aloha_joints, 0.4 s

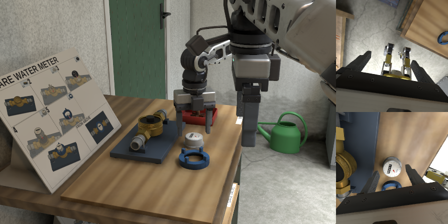R joints 107 64 -112 110 -85 81 -62, 411 -295 60, 0 0 -100, -96 -27 0, 72. L joints 131 42 -94 116 128 -98 76, 313 136 272, 0 0 -100, 0 -100 0, 110. Torso joints 324. Base. Camera 377 730 526, 10 -92 -37, -99 -10 -1
[2.283, 0.736, -1.635, 2.031, 2.229, -1.705, 1.322, 1.00, 1.861, 1.113, -1.957, 1.918, -1.488, 1.409, -1.075, 0.66, 0.324, 0.000, 0.000, 0.000]

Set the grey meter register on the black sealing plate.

[2.283, 0.737, -1.635, 2.032, 2.230, -1.705, 1.322, 1.00, 1.814, 1.107, -1.971, 1.913, -1.524, 1.363, -1.069, 0.66, 0.324, 0.000, 0.000, 0.000]
